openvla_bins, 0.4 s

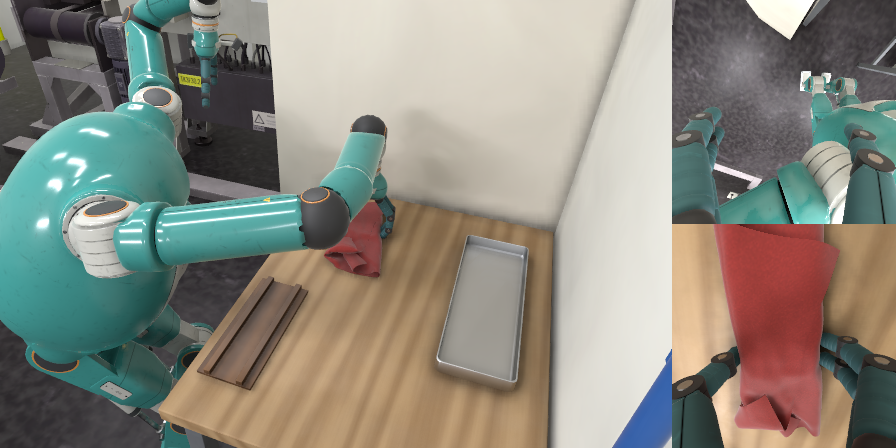R 63 8 1131, -1 80 60, 99 9 -11, 78, tips 0 -50 146, 12 44 146, -12 45 146. L -316 -331 1237, -11 81 58, 14 59 -80, 126, tips 0 75 145, 12 -74 147, -12 -74 147. Base. Camera 1583, 1 -80 -60

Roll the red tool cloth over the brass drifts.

128 128 128 128 128 128 123 128 132 128 128 128 128 128 130 128 128 128 128 128 128 128 255 128 128 128 128 128 128 128 128 128 128 128 128
